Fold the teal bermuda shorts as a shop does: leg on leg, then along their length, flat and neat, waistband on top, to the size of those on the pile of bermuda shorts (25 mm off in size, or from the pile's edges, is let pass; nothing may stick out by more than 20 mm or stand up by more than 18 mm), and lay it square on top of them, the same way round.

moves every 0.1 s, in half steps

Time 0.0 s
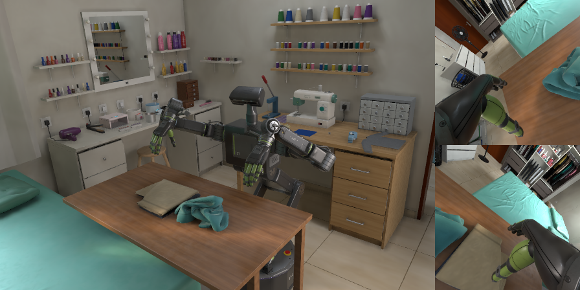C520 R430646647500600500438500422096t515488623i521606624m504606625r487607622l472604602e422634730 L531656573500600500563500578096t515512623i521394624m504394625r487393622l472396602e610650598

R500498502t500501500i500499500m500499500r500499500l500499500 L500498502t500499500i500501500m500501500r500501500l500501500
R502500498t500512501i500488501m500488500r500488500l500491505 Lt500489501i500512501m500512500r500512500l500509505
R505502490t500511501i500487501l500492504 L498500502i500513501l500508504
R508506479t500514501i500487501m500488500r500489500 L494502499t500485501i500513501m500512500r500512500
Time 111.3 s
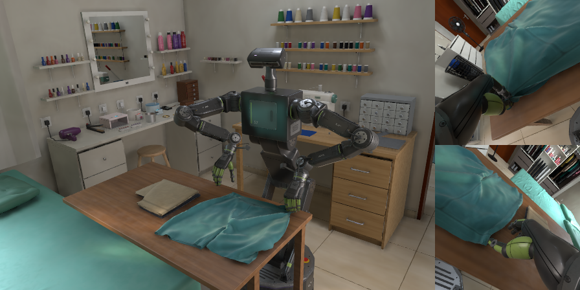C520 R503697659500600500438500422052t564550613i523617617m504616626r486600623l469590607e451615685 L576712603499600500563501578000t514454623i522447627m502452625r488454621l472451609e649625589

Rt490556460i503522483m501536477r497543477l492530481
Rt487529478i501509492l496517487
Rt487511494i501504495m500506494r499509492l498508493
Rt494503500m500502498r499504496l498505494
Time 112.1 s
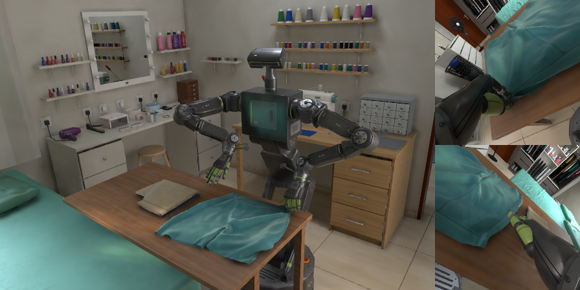C520 R501697657500600500438500422027t556604574i527640602m505653602r482645598l460622585e450613686 L576712603499600500563501578000t514454624i522447627m502452625r488454621l472451609e649625589

R460500462e479500548
R450502455e477502554
R447502448500500498500t497501500e486492537
R447502446e492486521
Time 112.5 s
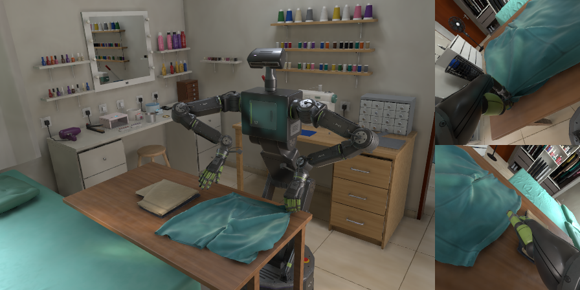C520 R491698647500600500438500422028t557604574i526640601m505653602r482645598l460623585e446613695 L576712603499600500563501578000t514454624i522447627m502452625r488454621l472451609e650625589

R451502449e496502518
R456506453t501499500e497510514
R460508456t502499500
R462512456
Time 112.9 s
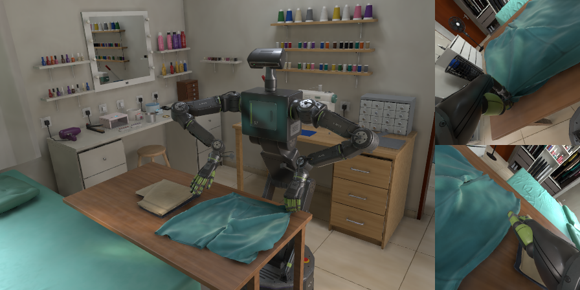C520 R481700636501600500438501422027t555604574i526640601m505653602r482645598l460623585e445613697 L576712603499600500563501578000t514454624i522447627m502452625r488454621l472451609e650625589

R466516456
R470522461
R473524465
R477526470
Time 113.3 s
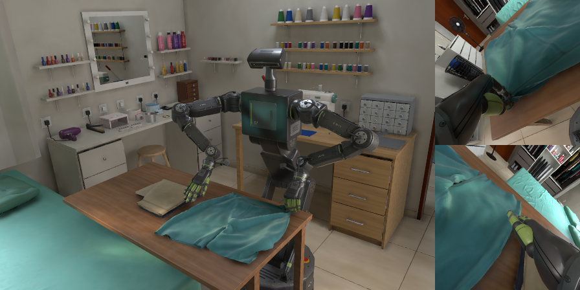C520 R475705626501600500438501422028t556604574i526641601m505653602r482645598l460623585e446614694 L576712603499600500563501578000t514454624i522447627m502452625r488454621l472451609e650625589

R482526478
R489526489
R496526498
R498524500
